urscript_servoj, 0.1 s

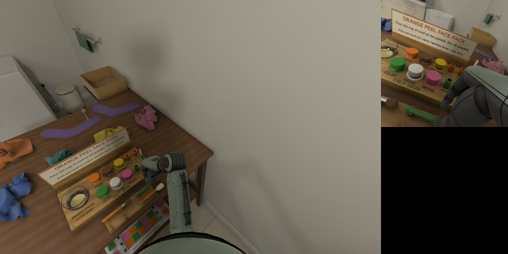R joints -8 6 117 30 -94 -15, 509 201 82, -17 23 -96, 78 63 1, 9, tips 19 36 149, 21 76 150, 8 52 89, -13 48 79. Torso joints 630. Base. Head 0 44. Camera 112 0 814, 72 0 -70, 0 -100 0
servoj([-0.1471, 0.1041, 2.0364, 0.5301, -1.6350, -0.2647])
rq_move(235)
set_thumb([0.019, 0.036, 0.149])
set_index([0.021, 0.076, 0.150])
set_middle([0.008, 0.052, 0.089])
set_ring([-0.013, 0.048, 0.079])
set_torso([0.630])
set_base([0.000, 0.000, 0.0000])
set_head([0.0008, 0.7695])

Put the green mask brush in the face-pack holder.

servoj([-0.0722, 0.1075, 1.9811, 0.6640, -1.6722, -0.2598])
set_index([0.020, 0.076, 0.150])
set_base([0.000, 0.000, -0.0002])
